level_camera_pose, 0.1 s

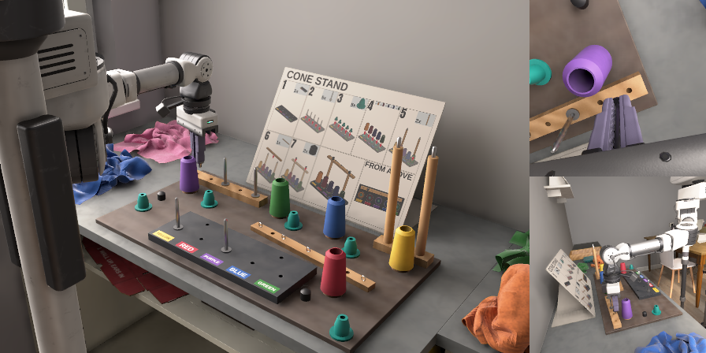R -158 602 1382, 0 100 0, -64 -1 77, 7. Base. Camera 687, 0 43 90, 100 -1 0
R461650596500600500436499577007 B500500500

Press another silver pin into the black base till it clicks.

R467648585500600500467500594000
